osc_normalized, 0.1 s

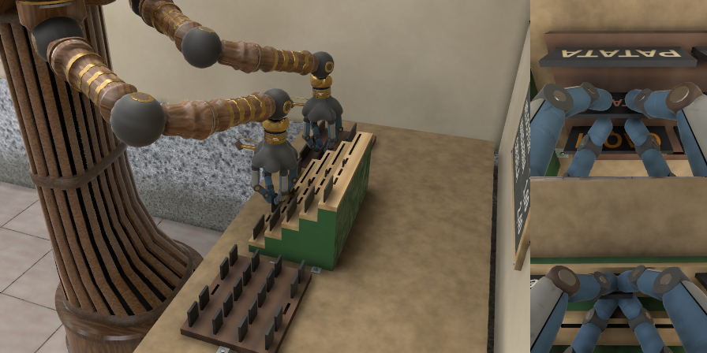R 628 -153 69, -1 -2 -100, 77 63 -2, 8, tips 0 -14 177, 13 -2 177, -2 14 177, -15 1 177. L 696 213 60, 7 0 -100, -64 77 -5, 28, tips 0 24 179, 23 0 178, 0 -24 179, -24 0 179. Base. Camera 972 -1360 880, -25 82 -51, 96 29 -1

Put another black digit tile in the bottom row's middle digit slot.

[0.000, 0.000, 0.000, 0.000, 0.000, 0.000, 0.89, 0.000, -0.012, 0.003, 0.011, 0.002, 0.002, 0.002, 0.011, 0.002, -0.007, -0.003, 0.003, 0.000, 0.000, 0.000, 0.000, 0.000, 0.000, 0.72, 0.000, 0.000, 0.000, 0.000, 0.000, 0.000, 0.000, 0.000, 0.000, 0.000, 0.000, 0.000, 0.000, 0.000, 0.000]
